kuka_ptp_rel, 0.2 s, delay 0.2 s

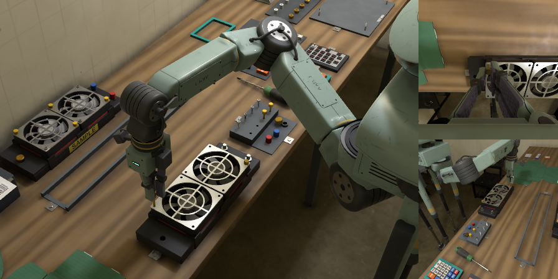R joints 27 111 -79 110 -67 93 82, 599 233 114, 0 0 -100, 7 -100 0, 9. Torso joints 575. Base. Camera 20 813 1025, 43 -59 -68, -80 -60 1

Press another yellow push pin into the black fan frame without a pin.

PTP_REL {A1 -0.01, A2 -0.56, A3 -0.99, A4 0.64, A5 -0.84, A6 -0.87, A7 0.23}
GRIP(0.0)
